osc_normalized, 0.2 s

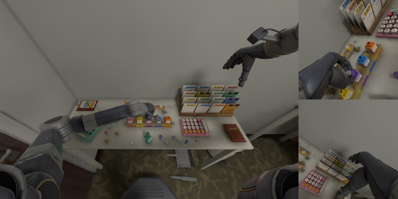R 484 -343 434, 0 0 -100, 100 0 0, 96, tips 15 -12 123, 21 106 124, 4 106 125, -13 107 122, -28 104 102. L 500 0 102, 2 3 -100, -87 49 0, 20, tips 14 -29 125, 24 -63 125, 6 -63 125, -10 -43 57, -22 -41 52. Base. Head 0 48. Camera 112 -2 695, 67 0 -74, 0 -100 0

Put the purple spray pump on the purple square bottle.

[0.000, 0.000, 0.000, 0.000, 0.000, 0.000, -1.00, 0.000, 0.000, 0.000, 0.000, 0.000, 0.000, 0.000, 0.000, 0.000, 0.000, 0.000, 0.000, 0.000, 0.000, 0.000, 0.003, 0.001, -0.001, -0.016, 0.025, -0.376, 0.90, 0.000, 0.007, 0.002, 0.000, 0.000, 0.000, 0.000, 0.000, 0.000, 0.000, 0.000, 0.000, 0.000, 0.000, 0.000, 0.000, 0.000, 0.000, 0.000, 0.000]
